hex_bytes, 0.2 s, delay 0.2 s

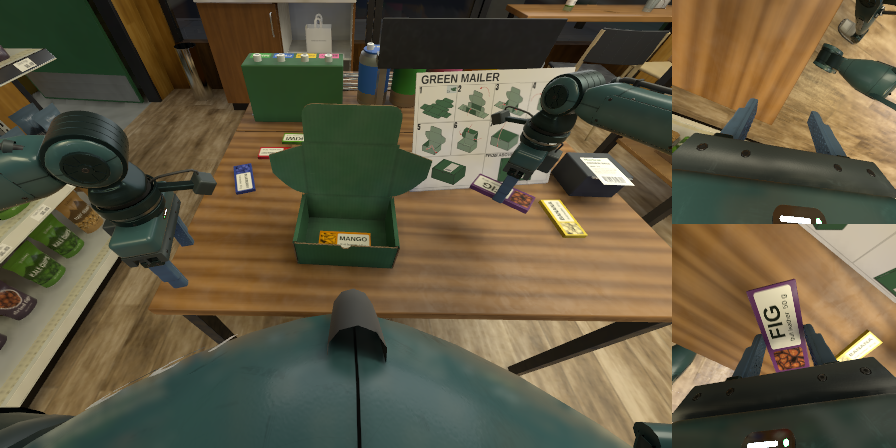R 378 392 428, -1 100 1, 66 0 75, 54. L -254 362 227, 0 100 0, 23 0 -97, 71. Base. Head 3 50. Camera 515, 0 77 64, 100 0 0

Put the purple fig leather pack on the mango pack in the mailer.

83777B7EB80180062E8928008008008008008005B1800800800800800
